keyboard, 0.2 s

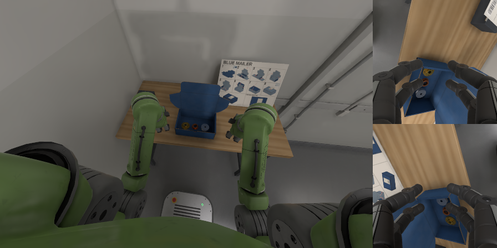R 230 504 311, 12 89 44, -44 44 -78, 38, tips 18 -27 147, 18 27 147, -18 26 146, -18 -26 146. L -117 504 360, 0 89 46, -21 -45 87, 39, tips 18 27 147, 18 -27 147, -18 -28 147, -18 27 147. Base. Head 8 56. Camera 1574, 0 83 56, 100 0 0

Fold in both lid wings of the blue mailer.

R> a1 r4 w12 k1 q1 j1 x1 thumb 0 1 0 index 0 -1 0 L> d3 r6 w11 k1 e1 x5 thumb 0 -3 -1 index 0 4 -1 middle 0 5 -1 ring 0 -4 -1
